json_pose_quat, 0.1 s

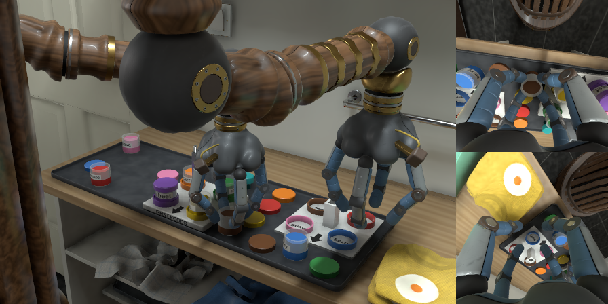R 476 -344 123, 1 0 -100, 0 100 0, 62, tips 0 -41 179, 41 0 179, 0 41 179, -41 0 179. L 455 -82 47, 0 0 -100, -74 67 0, 39, tips 0 28 178, 29 0 178, 0 -30 178, -29 0 178. Base. Camera -342 -539 571, 80 46 -39, 50 -86 1
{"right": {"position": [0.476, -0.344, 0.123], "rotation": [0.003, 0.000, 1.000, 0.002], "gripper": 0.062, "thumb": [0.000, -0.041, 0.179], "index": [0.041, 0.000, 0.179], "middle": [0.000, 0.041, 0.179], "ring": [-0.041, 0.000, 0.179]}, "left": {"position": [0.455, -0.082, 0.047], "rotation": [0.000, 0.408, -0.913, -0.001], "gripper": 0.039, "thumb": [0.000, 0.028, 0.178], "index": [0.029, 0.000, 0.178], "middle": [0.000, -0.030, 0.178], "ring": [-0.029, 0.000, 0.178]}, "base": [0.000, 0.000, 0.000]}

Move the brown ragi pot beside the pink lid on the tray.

{"left": {"position": [0.455, -0.082, 0.065], "gripper": 0.024, "thumb": [0.000, 0.017, 0.172], "index": [0.015, 0.000, 0.170], "middle": [0.000, -0.013, 0.170], "ring": [-0.014, 0.000, 0.171]}}
